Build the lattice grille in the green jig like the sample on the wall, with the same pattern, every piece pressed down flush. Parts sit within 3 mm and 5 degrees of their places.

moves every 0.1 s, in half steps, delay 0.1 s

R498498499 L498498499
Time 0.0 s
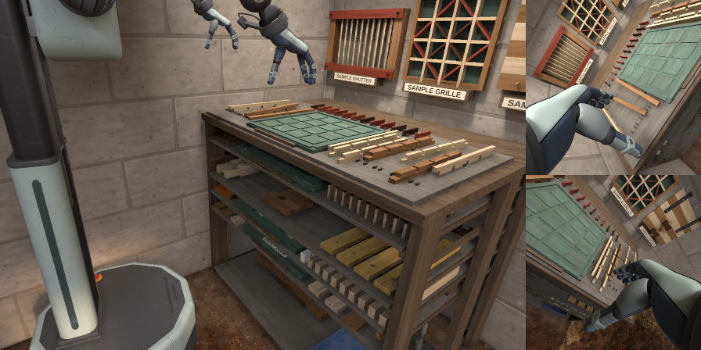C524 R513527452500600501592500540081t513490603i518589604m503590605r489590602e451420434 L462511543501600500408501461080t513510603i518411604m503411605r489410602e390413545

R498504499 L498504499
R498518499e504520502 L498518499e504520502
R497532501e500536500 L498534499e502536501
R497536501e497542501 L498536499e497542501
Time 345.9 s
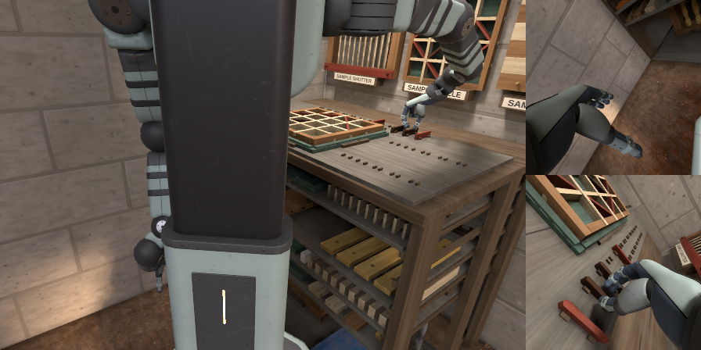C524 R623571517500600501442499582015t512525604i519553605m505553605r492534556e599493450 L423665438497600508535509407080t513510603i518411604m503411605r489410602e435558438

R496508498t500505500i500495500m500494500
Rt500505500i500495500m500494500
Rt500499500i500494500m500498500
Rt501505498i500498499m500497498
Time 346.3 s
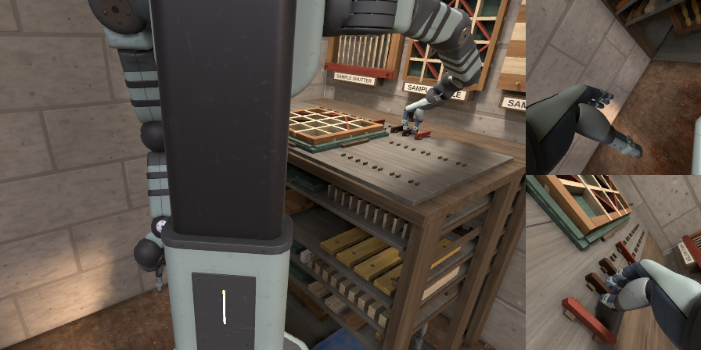C524 R623573517500600501442499582005t512529605i520548606m506547606r492534556e599497450 L423665438497600508535509407080t513510603i518411604m503411605r489410602e435558438

R497498497t502514495i499495497m499494496r500500498
Rt502521492i498493496m499492495
Rt502521492i498491496m499491496r500500497
hold
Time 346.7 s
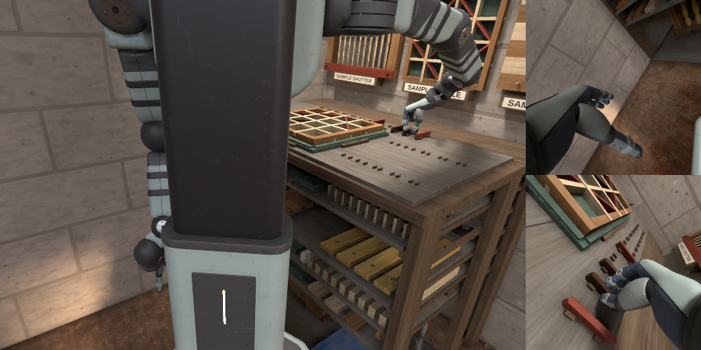C524 R623573517500600501442499582003t513531604i520546605m505546605r492534554e599496450 L423665438497600508535509407080t513510603i518411604m503411605r489410602e435558438

Rm499491495r500500498
R496492498r500500498
R496482498r500500498
R497466497
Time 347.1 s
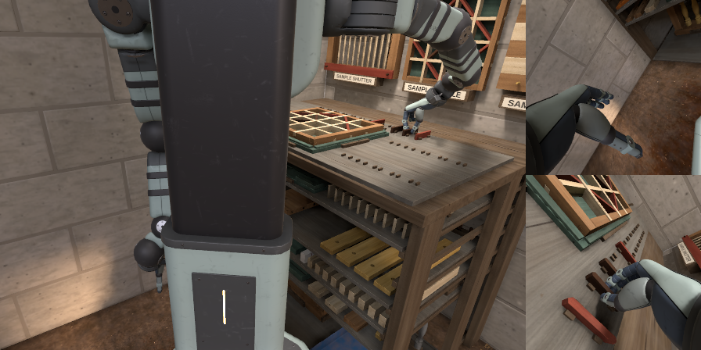C524 R623573517500600501442499582003t512531604i520546605m505546605r492534552e599496450 L423665438497600508535509407080t513510603i518411604m503411605r489410602e435558438

R497448497r500500498
R479442498499504502500
R455444499498514504500
R434454499498524504500i498490496r500501498
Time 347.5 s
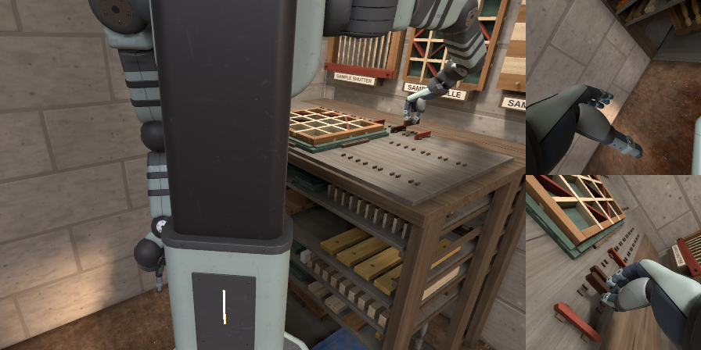C524 R622564518499600501443499582003t512531604i520546605m505546605r492534549e600485450 L423665438496600508535509407080t513510603i518411604m503411605r489410602e435558438

R412468498498532506500e471398503
R399484498497534507500e469418502
R398494497497534507500e467438506
R397498499497536507500m500491496r500501499
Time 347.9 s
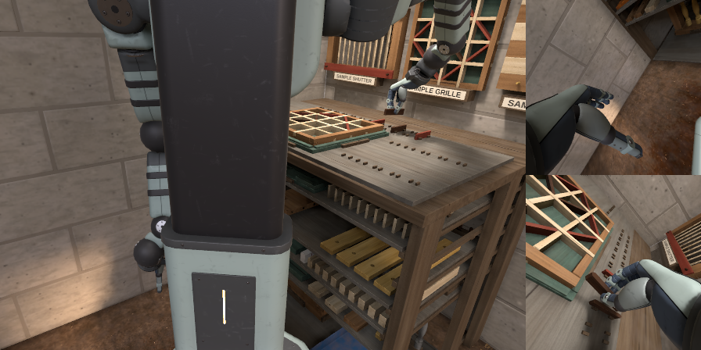C524 R603557519495600500462498593003t512531604i520546605m505546605r492535548e594463451 L423665438497600508535509407080t513510603i518411604m503411605r489410602e435558438

R396500501499534508500
R396500501501534509500
R396498501501534509500
R398498501501534509500
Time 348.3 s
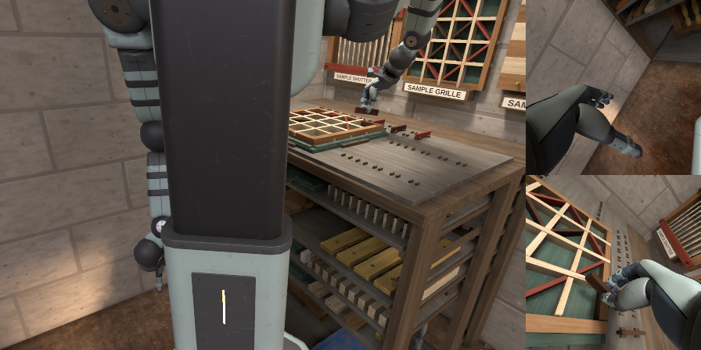C524 R581557520488599502489497599003t512531604i520546605m506547606r492536547e586454453 L423665438497600508535509407080t513510603i518411604m503411605r489410602e435558438

R409500501501530507500
R422504500502526505500
R435508499502522505500
R455510499502516505500
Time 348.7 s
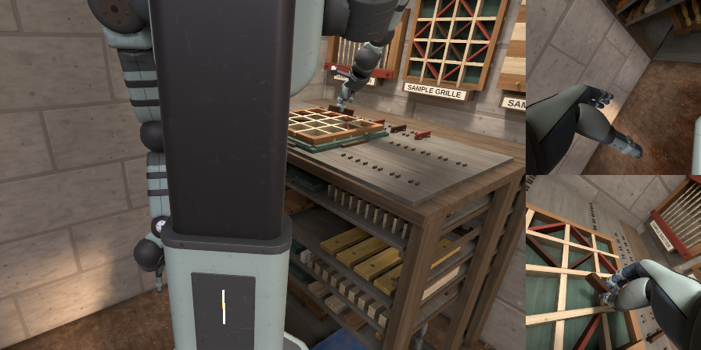C524 R560558521483598506512496599003t512531604i520546605m506547606r492536547e576450459 L423665438497600508535509407080t513510603i518411604m503411605r489410602e435558438

R477514499
R492514499500502500500
hold
hold
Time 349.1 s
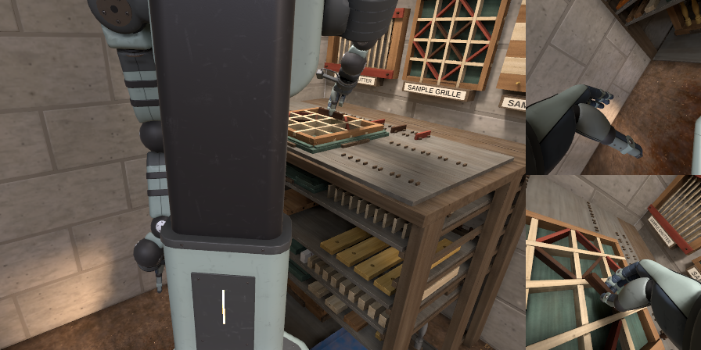C524 R554561521482598508520496598003t512531604i520546605m506547606r492536547e572452463 L423665438497600508535509407080t513510603i518411604m503411605r489410602e435558438

hold
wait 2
R501498498
R503498499
hold
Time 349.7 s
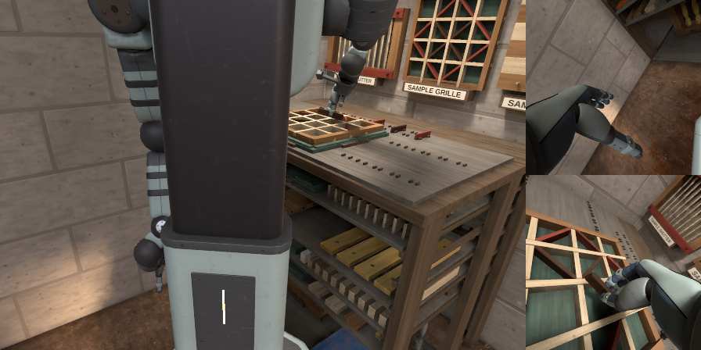C524 R554561521482598508520496598003t512531604i520546605m506547606r492536547e572452463 L423665438497600508535509407080t513510603i518411604m503411605r489410602e435558438

hold
hold
R502506496503496499500
R502512496504494500500
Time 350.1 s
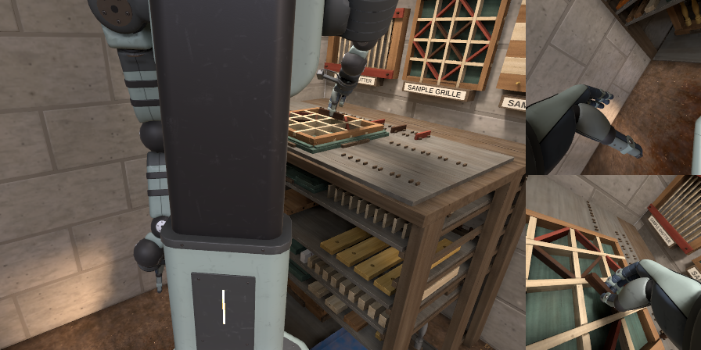C524 R554561521482598508519495598003t512531604i520546605m506547606r492536547e572452463 L423665438497600508535509407080t513510603i518411604m503411605r489410602e435558438

R501512498
R501512498500498500500
R505508498500498496500
R510504496499500491500
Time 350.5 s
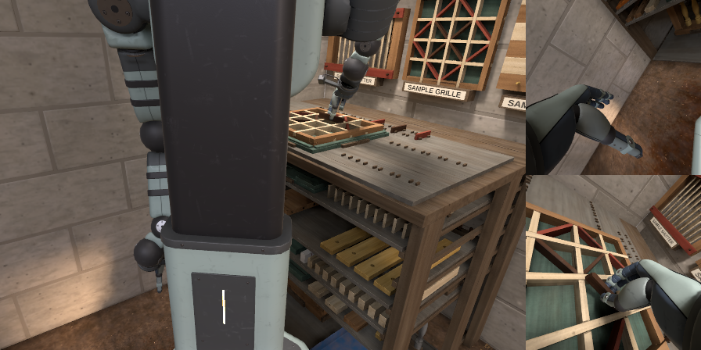C524 R555564521482598509517494598003t512531604i520546605m506547606r492536547e574455464 L423665438497600508535509407080t513510603i518411604m503411605r489410602e435558438

R506504496499502482500
R499504497497502475500
R499504502496504477500
R501504503496506483500
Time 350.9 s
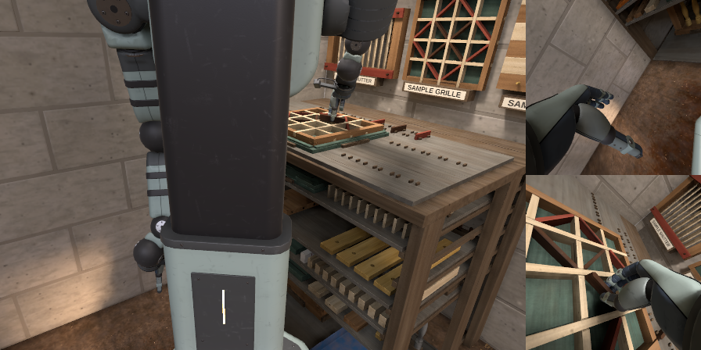C524 R555565521496600507516494598003t513531604i521546605m506547606r492536547e568454466 L423665438497600508535509407080t513510603i518411604m503411605r489410602e435558438

R501502503496508490500
R501500503497508492500
R502502501499504493500
hold
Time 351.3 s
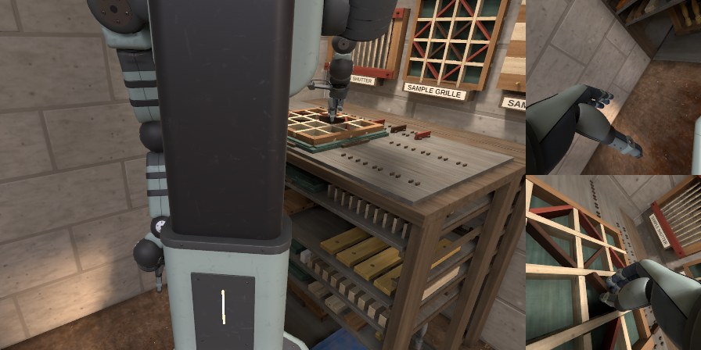C524 R555566521503600504521495598003t513531604i520546605m506547606r492536547e560454469 L423665438497600508535509407080t513510603i518411604m503411605r489410602e435558438

R501504498
R499504497
R499504497
hold
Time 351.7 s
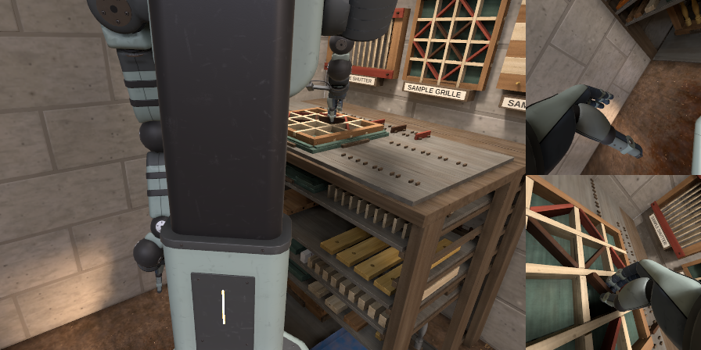C524 R555566521504600504521495598003t513531604i520546605m506547606r492536547e559454470 L423665438497600508535509407080t513510603i518411604m503411605r489410602e435558438

hold
R502504496501496503500t504523489i497488494m499488493
R502508496502496505500t506534480i495482491m498483490r500500501
R501514498500498504500t506537477i495480490m497482489
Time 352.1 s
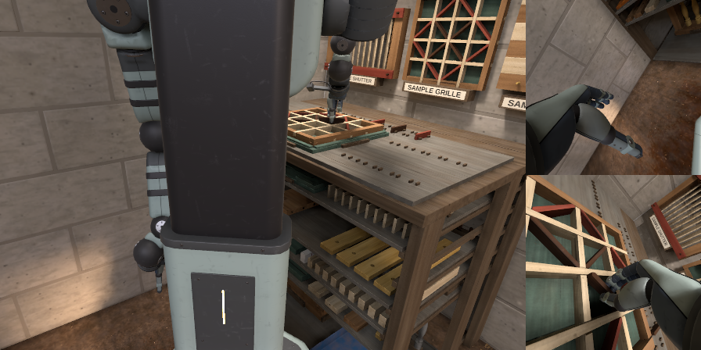C524 R555567521503600505520494598002t513531604i521546605m508546605r492536547e559454470 L423665438497600508535509407080t513510603i518411604m503411605r489410602e435558438

R499522497500498504500t506537476i494481489
R499528497i495480489
R501528498m498482489r500500499
R501520498497500501500
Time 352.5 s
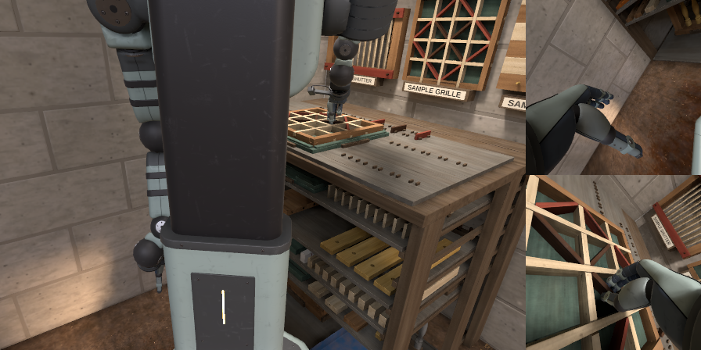C524 R555570521501600506519494598001t513532604i520546605m505546605r492536548e561457471 L423665438497600508535509407080t513510603i518411604m503411605r489410602e435558438

Rt506537477i496482491m498482489
hold
hold
R500506496
R500500496t504529485i496486493m498486492
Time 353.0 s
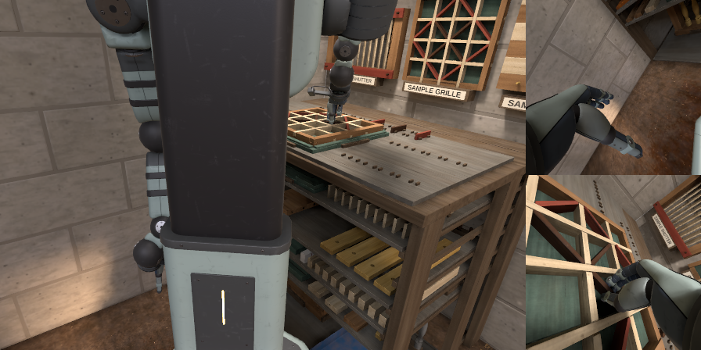C524 R555570522501600506519494598001t513532604i521545605m506546605r492536547e561458471 L423665438497600508535509407080t513510603i518411604m503411605r489410602e435558438

R500500496t501511496i498495498m499495497
R500500496t499500500i499500500m499500500
Rt499500500i499501500m499500500
Rt500500499m500501500
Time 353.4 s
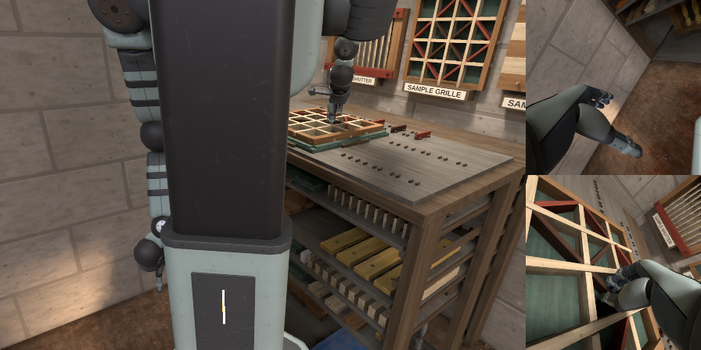C524 R555570521501600505519495598004t513530604i521547605m506547605r492536547e561457471 L423665438497600508535508407080t513510603i518411604m503411605r489410602e435558438

Rt500500499i500501499
Rt500498499i500502499m500502499
Rt500494500i500506500m500506499r500499502
Rt500495500i500506500r500498505
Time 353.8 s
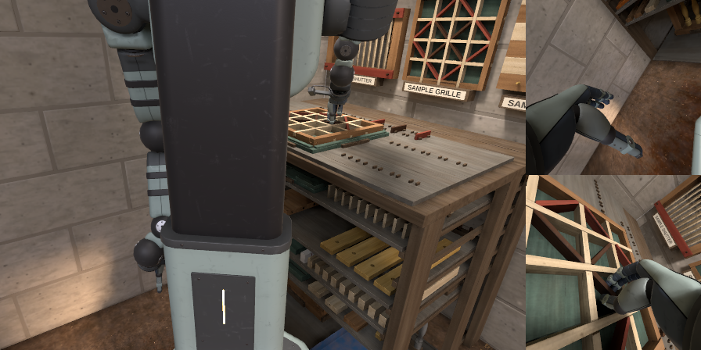C524 R555570521501600505519495598008t512528604i521549605m506550605r492536547e561457471 L423665438497600508535509407080t513510603i518411604m503411605r489410602e435558438

Rt500497501i500504501r500498507
R500496500t500500501i499501501m500501501r500499505
R500486500i499499500m500501501r500500504
R500474500
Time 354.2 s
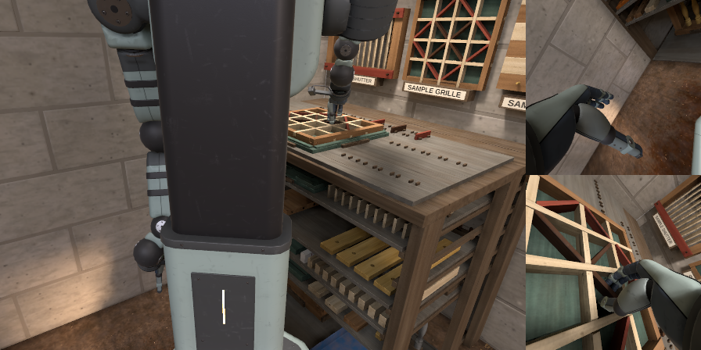C524 R555570521501600505519495598017t512525605i520554606m506554605r492534554e561457471 L423665438497600508535509407080t513510603i518411604m503411605r489410602e435558438

R503458497e510470480
R510446496500496500500
R541452491500486500500
R575466485500476500500
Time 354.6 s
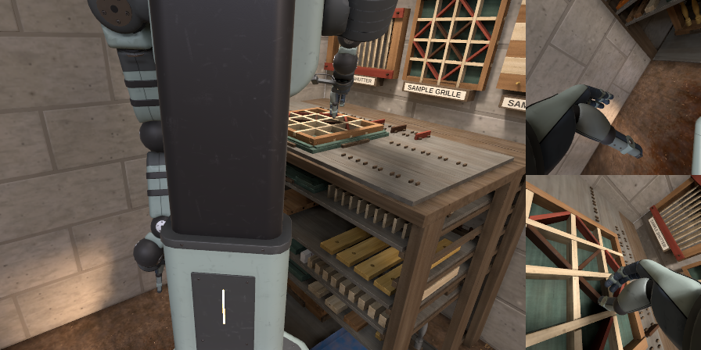C524 R557560521501600505516495599016t512525605i520553605m506554605r492534555e564451466 L423665438497600508535509407080t513510603i518411604m503411605r489410602e435558438

R596482483497470501500
R603494482497468501500
R605498482497468501500
R605498482498466499500
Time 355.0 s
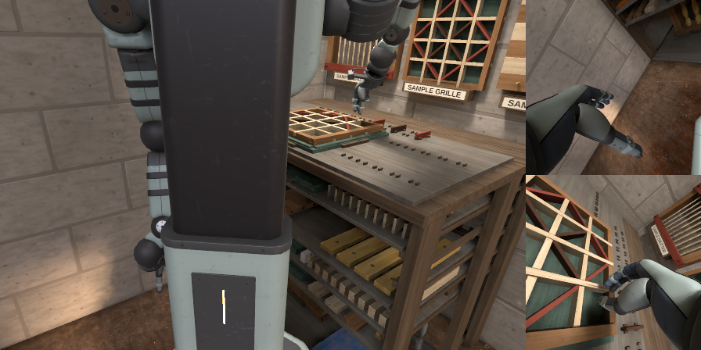C524 R579557517499600503494497600016t512525605i520553605m506554605r492534555e580449455 L423665438497600508535509407080t513510603i518411604m503411605r489410602e435558438

R605498482498466499500
R603498482498468499500
R603498482498466499500
R602500483498466499500
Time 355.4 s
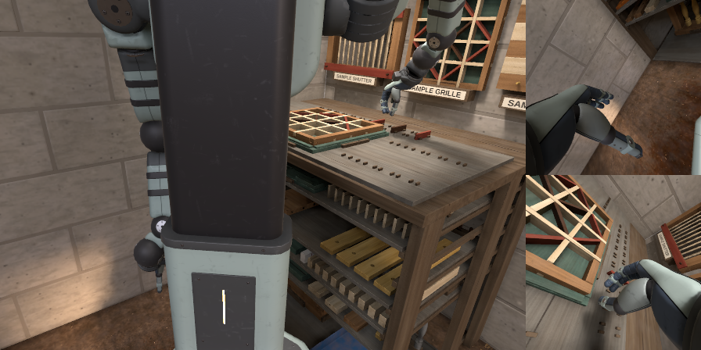C524 R603557513500600502469498595016t512525605i520553605m506554605r492534555e592456448 L423665438497600508535509407080t513510603i518411604m503411605r489410602e435558438

R597506484498468499500
R588512486500472500500
R572522488500476500500
R551528491498482499500
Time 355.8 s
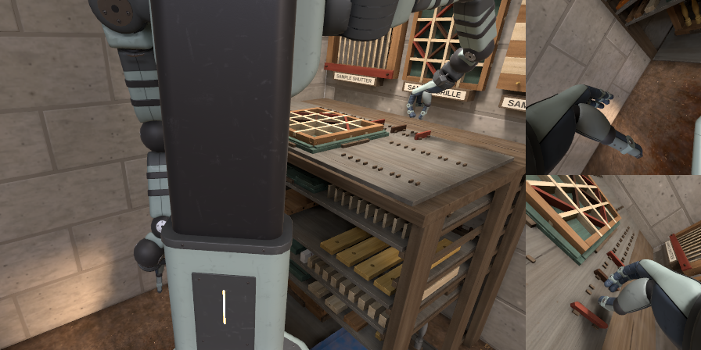C524 R624560509500600501447499585016t512525605i520553605m506554605r492534555e601472445 L423665438497600508535509407080t513510603i518411604m503411605r489410602e435558438

R528528494
R510524497501498498500
R501512498
hold
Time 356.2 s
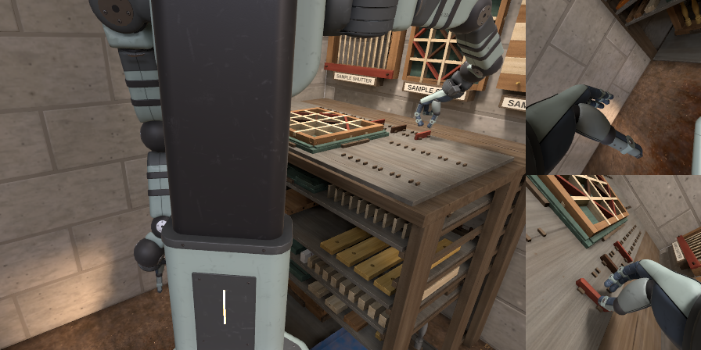C524 R630566508500600500442500582016t512525605i520553605m506554605r492534555e603487444 L423665438497600508535509407080t513510603i518411604m503411605r489410602e435558438

hold
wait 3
R494496498
hold
hold
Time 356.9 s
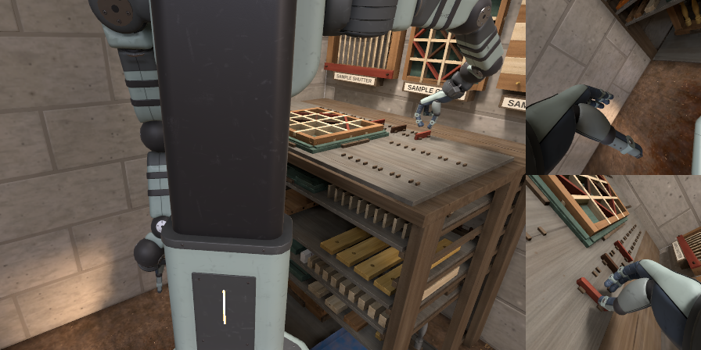C524 R630566508500600500442500582016t512525605i520553605m506554605r492534555e603487444 L423665438497600508535509407080t513510603i518411604m503411605r489410602e435558438

hold
R497504497
R497512497502500501500
R496522498
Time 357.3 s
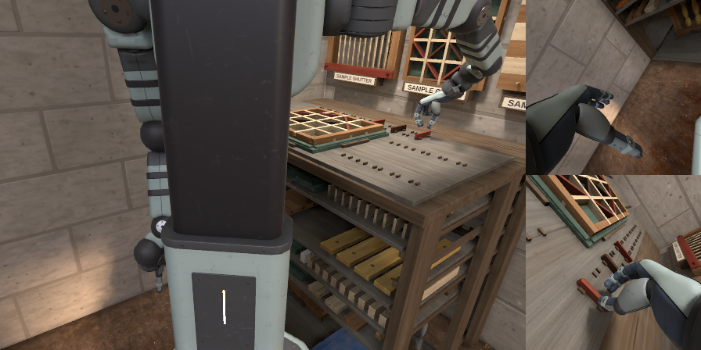C524 R630566508500600500442500582016t512525605i520553605m506554605r492534555e603487444 L423665438497600508535509407080t513510603i518411604m503411605r489410602e435558438

R496528498t500503500i500499500m500499500
R496524498t500506500i500496500m500495500
R496516498
R496508498t500506500i500496500m500495500
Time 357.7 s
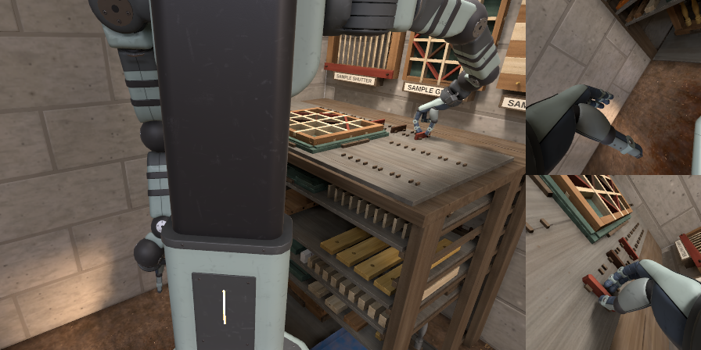C524 R630572508500600501443500582012t513528605i520552605m506553605r492534555e603493444 L423665438497600508535509407080t513510603i518411604m503411605r489410602e435558438

Rt500506500i500496500m500495500
Rt500501499i500495500m500495500
Rt501506498i500499499m499498499
Rt501514495i499496498m499496497r500500499
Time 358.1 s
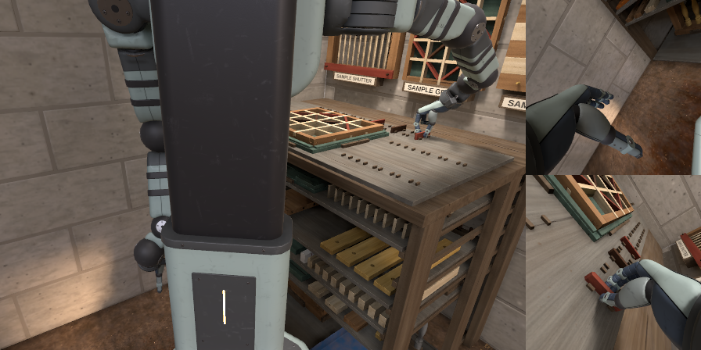C524 R630573508500600501443499582005t512530606i520548606m506548606r492534555e603495444 L423665438497600508535509407080t513510603i518411604m503411605r489410602e435558438

Rt502522492i498494497m499493496r500500497
R497494497t503523491i498492497m499492496
R496484498
R496474498t503520491i499491496m500491495r500500498
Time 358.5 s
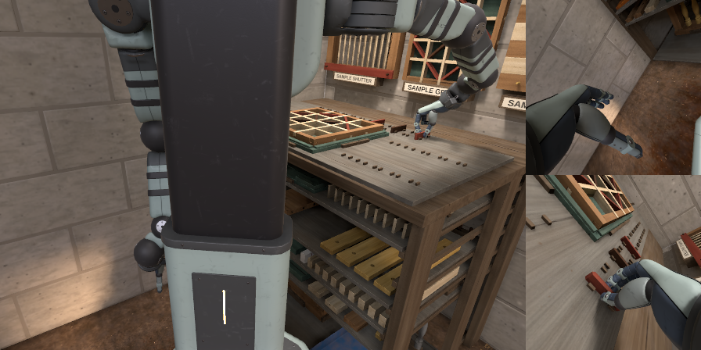C524 R630573508500600501442500582003t512532605i519548605m505548605r492534553e603494444 L423665438497600508535509407080t513510603i518411604m503411605r489410602e435558438

R496458498r500500498
R493446497t502520491r500500498
R473444493499506502500
R451450487498514504500i498491497r500500498
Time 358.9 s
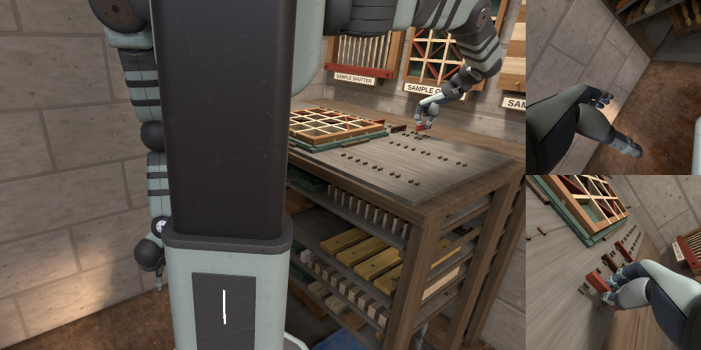C524 R629565508500600501442499582003t513532605i520548605m506548605r492534551e603486444 L423665438497600508535509407080t513510603i518411604m503411605r489410602e435558438

R430460482498520504500
R411474479498526506500e471402497
R401488477497528507500r500501498e470420494
R399496478497528507500
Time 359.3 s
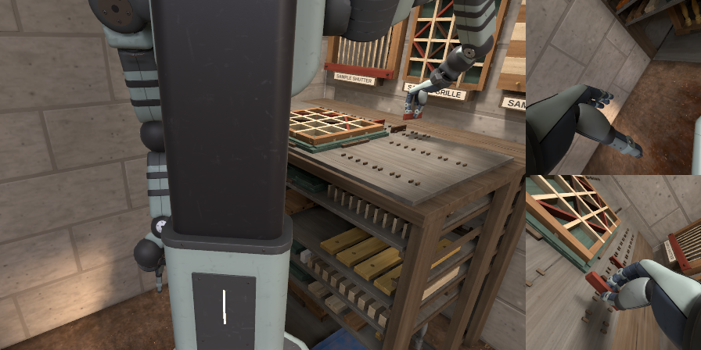C524 R614557506496600501455498589003t513533604i519548605m506548605r492534549e599463444 L423665438497600508535509407080t513510603i518411604m503411605r489410602e435558438

R399498478497528507500
R396500479499528508500
R396500479499528508500r500501500
R396498479500528506500
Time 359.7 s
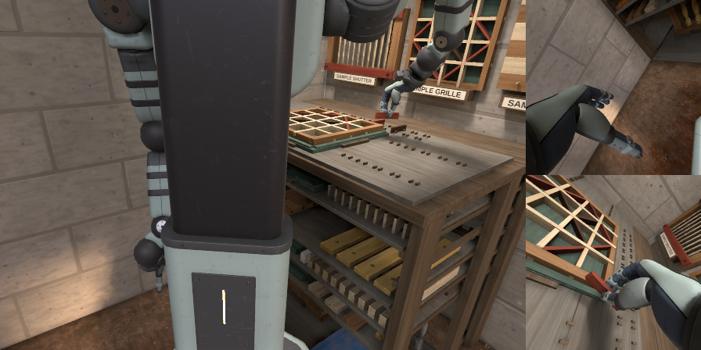C524 R592557502490600501476497597003t513533604i519548605m506548605r492535547e592451444 L423665438497600508535509407080t513510603i518411604m503411605r489410602e435558438

R395498481501528507500
R397500482501526507500
R404500482501526507500
R413500481501524507500
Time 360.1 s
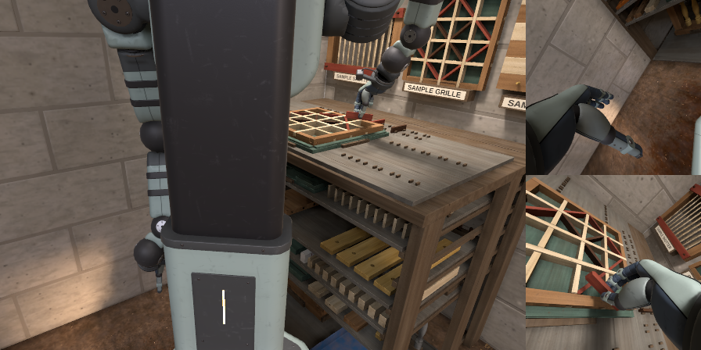C524 R569557499485599504497496600003t513533604i519548605m506548605r492536547e585446447 L423665438497600508535509407080t513510603i518411604m503411605r489410602e435558438

R426504485502520505500
R442508489502516505500
R464512494501510503500
R484516496
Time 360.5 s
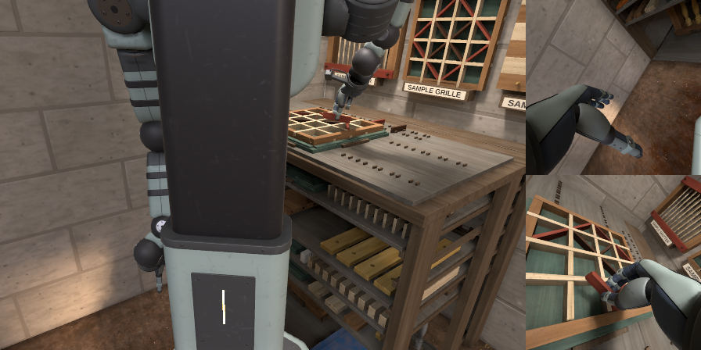C524 R552558496482598507513495599003t513533604i519548605m506548605r492536547e577446455 L423665438497600508535509407080t513510603i518411604m503411605r489410602e435558438

R495512496
hold
hold
hold
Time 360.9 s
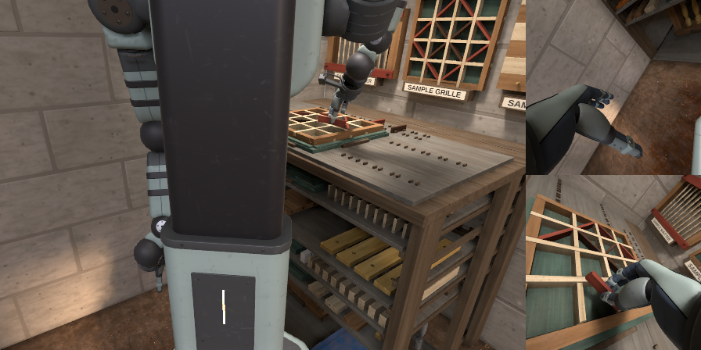C524 R550561496481598508515495599003t513533604i519548605m506548605r492536547e576448458 L423665438497600508535509407080t513510603i518411604m503411605r489410602e435558438

hold
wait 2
R502500501
hold
hold
